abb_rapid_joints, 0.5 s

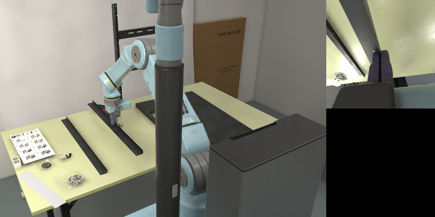R joints 6 47 10 83 -25 59 -9, 654 -5 852, 0 0 -100, -2 -100 0, 2. Torso joints 458. Base. Camera -532 497 1539, 76 -48 -44, -54 -84 0
MoveAbsJ [6.1,46.7,9.6,83.4,-25.1,59.2,-8.6], vmax, fine, tool0;
g_MoveTo 1.7;
Set_torso [457.9];
Set_base [0.0,0.0,0.0];

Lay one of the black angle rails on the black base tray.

MoveAbsJ [7.1,45.7,9.6,85.2,-24.8,58.4,-9.1], vmax, fine, tool0;
g_MoveTo 0.0;
Set_base [-0.1,-0.5,0.0];
